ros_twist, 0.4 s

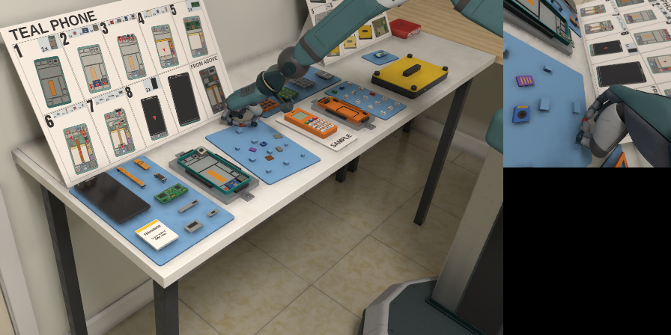R 338 -625 802, -19 -19 -96, 69 -72 0, 0, tips 18 35 105, 19 57 107, 7 43 71. Base. Camera 1180 196 1507, -60 -55 -58, -71 70 7

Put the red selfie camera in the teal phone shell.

twist: {linear: {x: 0.001, y: 0.000, z: 0.029}, angular: {x: 0.00, y: 0.00, z: 0.00}}
gripper: {position: 0.000}
thumb: {thumb_x: -0.002, thumb_y: 0.004, thumb_z: 0.001}
index: {index_x: 0.000, index_y: 0.000, index_z: 0.000}
middle: {middle_x: 0.000, middle_y: 0.000, middle_z: -0.006}
cmd_vel: {linear: {x: 0.000, y: 0.000}, angular: {z: 0.000}}
